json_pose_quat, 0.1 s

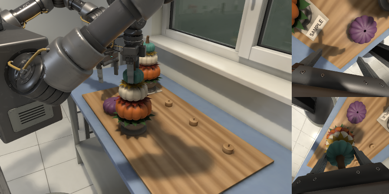R 410 -219 259, 0 0 -100, 85 53 0, 78. L 506 56 144, 0 -1 -100, -98 -22 0, 110. Base. Camera -135 -777 583, 65 59 -47, 68 -74 2
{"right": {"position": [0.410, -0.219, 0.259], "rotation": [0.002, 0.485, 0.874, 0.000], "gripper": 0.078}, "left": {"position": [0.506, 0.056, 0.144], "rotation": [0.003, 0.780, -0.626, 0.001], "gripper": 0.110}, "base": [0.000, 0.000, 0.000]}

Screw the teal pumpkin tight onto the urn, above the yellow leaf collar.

{"right": {"position": [0.408, -0.219, 0.258], "rotation": [0.001, 0.701, 0.713, 0.000], "gripper": 0.068}, "left": {"position": [0.505, 0.056, 0.144]}}
